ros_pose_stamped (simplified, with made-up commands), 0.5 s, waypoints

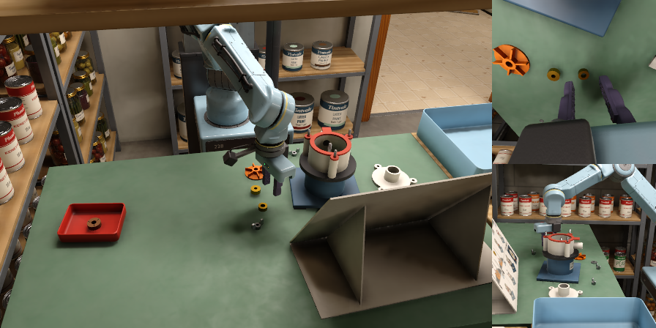R 622 18 68, 0 -1 -100, 94 35 0, 35. Base. Camera 1390 -173 721, -78 14 -61, 17 98 1
pose: {position: {x: 0.6218, y: 0.0183, z: 0.0678}, orientation: {x: 0.571, y: 0.821, z: -0.002, w: 0.001}}
gripper: {position: 0.0348}
base: {forward: 0.0000, left: 0.0000, turn_left: 0.000}

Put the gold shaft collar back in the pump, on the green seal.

pose: {position: {x: 0.6279, y: -0.0020, z: 0.0436}, orientation: {x: 0.571, y: 0.821, z: -0.002, w: 0.003}}
base: {forward: -0.0001, left: -0.0001, turn_left: 0.000}
